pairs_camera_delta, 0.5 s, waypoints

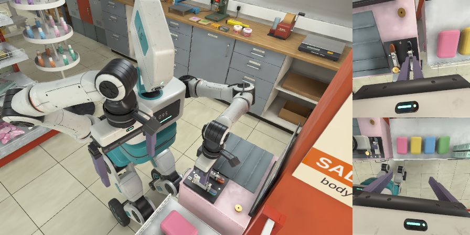R -122 123 568, -6 74 67, -72 43 -54, 128. L 107 236 833, -6 74 67, -60 51 -62, 10. Base. Camera 785, 6 -74 -67

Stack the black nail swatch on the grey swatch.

L: position x=-1 y=+9 z=+8 rotation rx=-0.1 ry=+0.0 rz=+0.0 grip=-10 | base forward=+0 left=+0 turn_left=+0.0
